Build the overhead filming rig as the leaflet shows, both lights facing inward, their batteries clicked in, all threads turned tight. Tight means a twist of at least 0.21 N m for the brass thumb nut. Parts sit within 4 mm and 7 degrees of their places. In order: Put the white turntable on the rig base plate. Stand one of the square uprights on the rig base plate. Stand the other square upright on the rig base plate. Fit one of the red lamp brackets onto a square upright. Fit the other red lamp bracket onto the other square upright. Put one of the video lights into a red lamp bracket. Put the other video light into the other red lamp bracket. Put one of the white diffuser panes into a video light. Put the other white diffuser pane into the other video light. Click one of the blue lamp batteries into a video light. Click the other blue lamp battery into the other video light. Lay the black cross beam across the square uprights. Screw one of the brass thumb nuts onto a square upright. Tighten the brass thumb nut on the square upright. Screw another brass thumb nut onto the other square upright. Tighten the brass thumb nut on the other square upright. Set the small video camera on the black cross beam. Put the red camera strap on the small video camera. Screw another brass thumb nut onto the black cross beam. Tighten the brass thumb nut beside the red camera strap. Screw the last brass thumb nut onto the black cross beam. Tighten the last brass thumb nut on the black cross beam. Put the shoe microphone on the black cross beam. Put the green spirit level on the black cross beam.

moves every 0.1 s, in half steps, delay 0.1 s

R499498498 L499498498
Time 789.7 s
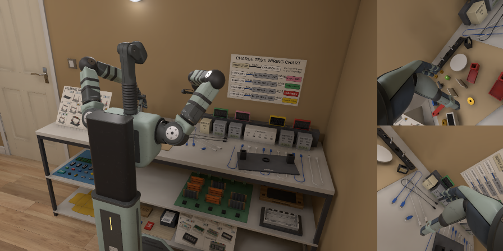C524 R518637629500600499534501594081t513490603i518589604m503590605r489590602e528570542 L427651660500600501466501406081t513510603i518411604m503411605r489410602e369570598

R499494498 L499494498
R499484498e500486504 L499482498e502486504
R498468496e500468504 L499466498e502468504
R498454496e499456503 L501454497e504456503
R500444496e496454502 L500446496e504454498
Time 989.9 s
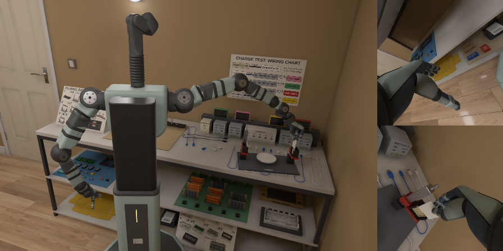C524 R651661583503599488600497497000t513533604i519544605m504543604r492536546e562581577 L362772573500600500504500400081t513510603i518411604m503410605r489410602e351660527

R503506500
R503500500
R502498504
R500500506
R500500503506500500500
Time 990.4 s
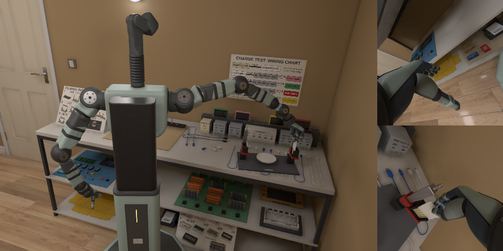C524 R653663584503599488600497497000t513533604i519544605m504543604r492536546e563584577 L362772573500600500504500400081t513510603i518411604m503410605r489410602e351660527

R497502497510500498500
R495502490515500498500
R495504487517500497500
R495506487515500498500t500517493i498489495
R495504490513500498500
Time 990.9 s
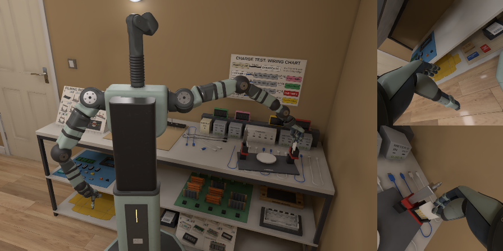C524 R652664583504600497600496496000t513533604i519544605m504543604r492536546e563582574 L362772573500600500504500400081t513510603i518411604m503410605r489410602e351660527

hold
R497500497503500500500
hold
hold
hold
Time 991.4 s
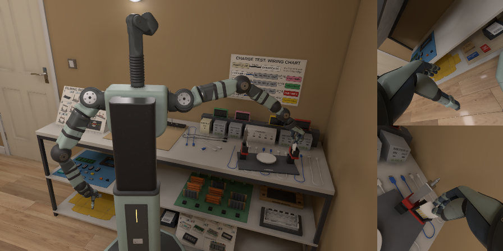C524 R652665582505600503600495496000t512533604i521543605m504543604r492536546e564582571 L362772573500600500504500400081t513510603i518411604m503410605r489410602e351660527

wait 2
R497510500
R497524500
R499532499
R500530500
R499522499
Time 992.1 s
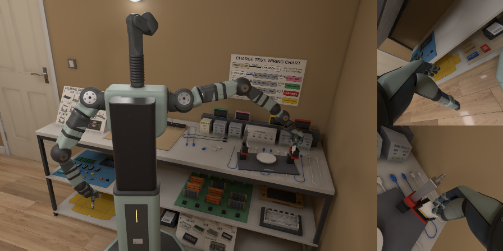C524 R652669582504600503600496496000t512533604i521543605m504543604r492536546e565585571 L362772573500600500504500400081t513510603i518411604m503410605r489410602e351660527

R497512500
R497506500i496489494
hold
hold
Rt500514495i497492497m500495498
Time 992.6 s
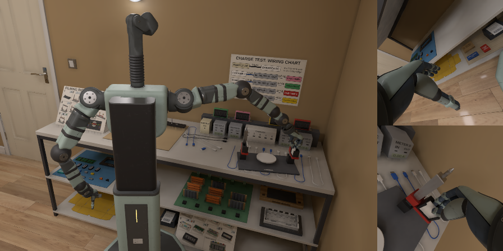C524 R652673583505600503600495496000t512533604i521543604m504543604r492536546e565588570 L362772573500600500504500400081t513510603i518411604m503410605r489410602e351660527

Rt500505498i499497499m500498499
Rt500499500i500501500m500501500
hold
Ri500501500m500501500
Rt500499500i500501500m500501500
Rt500497500i500503500m500503500
Rt500495500i501507500m500506500r500499503
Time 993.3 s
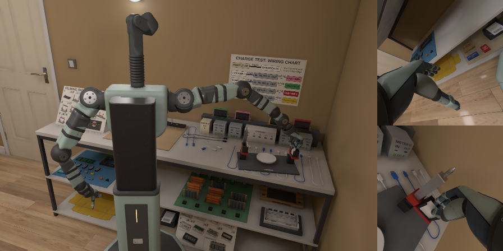C524 R652673582505600503600496496002t512530604i521545605m504545604r492536546e565588570 L363772573500600500504500400081t513510603i518411604m503410605r489410602e351660527

Ri499507500m501506501r500498505
Rt500498500r500499506
Rr500499505
Rr500500504
Ri500500501m500501500
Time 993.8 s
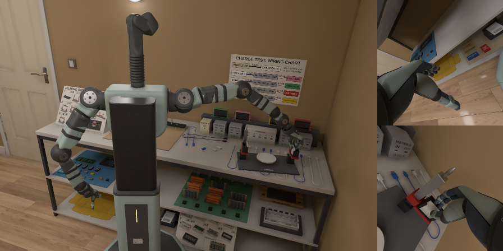C524 R652673583505600503600496496013t512526604i520552605m505551605r492534553e565588570 L362772573500600500504500400081t513510603i518411604m503410605r489410602e351660527

hold
hold
R496478499t500496500i500503500m500504500
R490458499t500494500i500506500m500507500
R470446497
R450444492e471422522
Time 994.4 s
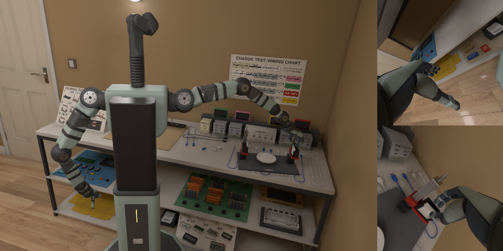C524 R651668583505600503600495496022t512522604i520557606m505557605r492534555e564584571 L363772573500600500504500400081t513510603i518411604m503410605r489410602e351660527

R443452488e467428527
R447468486e471448525
R468486490e484474515
Re495492506
hold
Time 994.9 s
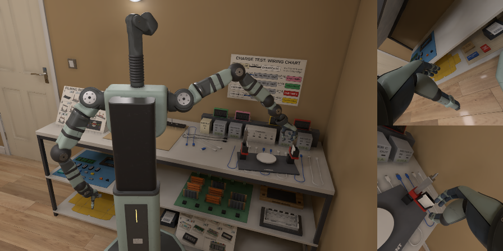C524 R640659580505600503600495496026t512520604i520558606m505559605r492534555e557568577 L362772573500600500504500400081t513510603i518411604m503410605r489410602e351660527

R499500499
B500500501
B500500507
B500500520
B500500534
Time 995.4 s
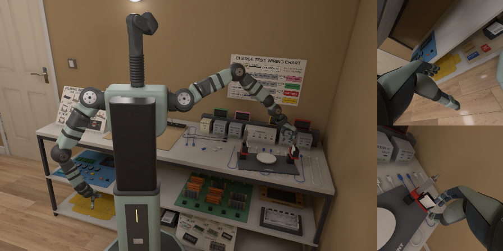C524 R639660583505600503600495497026t512520604i520558606m505559605r492534555e557568578 L362772572500600500505500400081t513510603i518411604m503410605r489410602e351660526

B500500547
B500500558
B500500567
B500500573
B500500575
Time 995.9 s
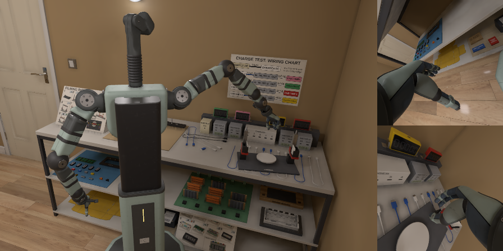C524 R626660622504600504598495518026t512520604i520559606m505559605r492534555e547568598 L356772556500600500525500403081t513510603i518411604m503410605r489410602e355660510

B500500575
B500500571
B500500565
B499500556
B499500545
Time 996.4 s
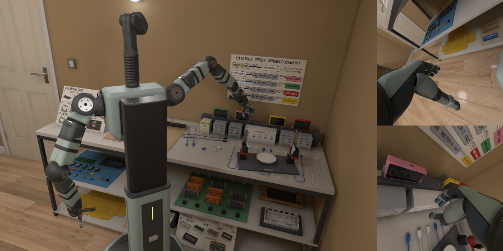C524 R597660666503600505590495542026t512520604i520559606m505559605r492534555e527568624 L354772533500600500549500413081t513510603i518411604m503410605r489410602e364660488

B500500531
B500500517
R499498498
hold
hold
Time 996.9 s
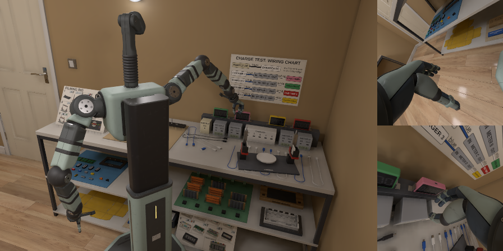C524 R586660678502600505587495549026t512520604i520559606m505559605r492534555e518568632 L354772526500600500556500417081t513510603i518411604m503410605r489410602e370660480

hold
hold
hold
R475500501499492498500
R449502502498480499500
R417504506495470497500
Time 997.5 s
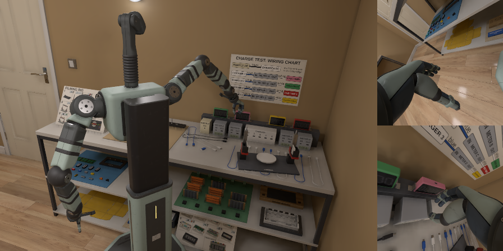C524 R585660678502600505586495551026t512520604i520559606m505559605r492534555e517568632 L355772526500600500556500417081t513510603i518411604m503410605r489410602e370660480

R391508509495462497500
R377510511495458497500
R375510512495458497500
R377512511496460495500
R375512512496460495500
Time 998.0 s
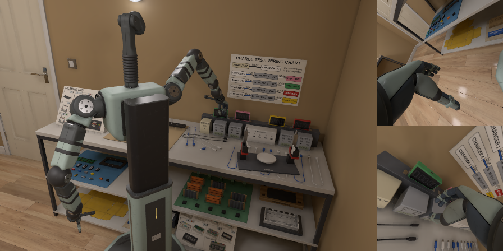C524 R557662681504600502564496577026t512520604i520559606m505559605r492534555e506560634 L354772526500600500556500417081t513510603i518411604m503410605r489410602e370660480

R375510512496460495500
R375510512497460497500
R374512510497460497500
R374510510496460495500
R374510510498460494500
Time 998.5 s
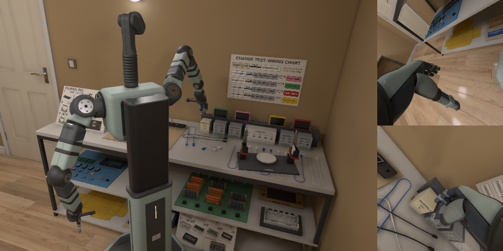C524 R524666684508600501532497595026t512520604i520559606m505559605r492534555e492556637 L354772526500600500556500417081t513510603i518411604m503410605r489410602e370660480

R375510512498460494500
R375510512498460494500e446500507
R375508512498462494500
R375508512501462496500
R374508510501460496500
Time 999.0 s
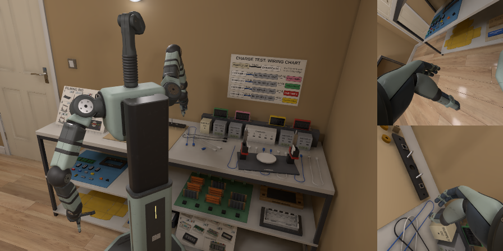C524 R491669688514599503496498600026t512520604i520559606m505559605r492534555e476556640 L354772526500600500556500417081t513510603i518411604m503410605r489410602e370660480

R376508509500460494500
R377508511500462494500
R377508511501462496500
R374508510503460495500
R376508509503460495500
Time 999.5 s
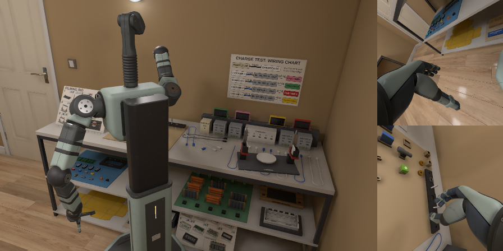C524 R457672692517598509460499592026t512520604i520559606m505559605r492534555e459559639 L354772526500600500556500417081t513510603i518411604m503410605r489410602e370660480

R377510511503460495500
R377510511503460495500
R378510511505460495500
R378512511505460496500
R378516511505460496500
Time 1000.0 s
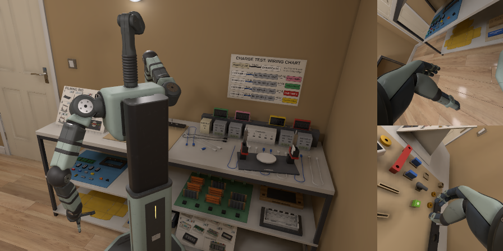C524 R424675695517597518430500571026t512520604i520559606m505559605r492534555e443566637 L354772526500600500556500417081t513510603i518411604m503410605r489410602e370660480

R378520511505460496500
R383524511505460496500
R391530511504462499500
R403536510504466499500
R427538508504478499500
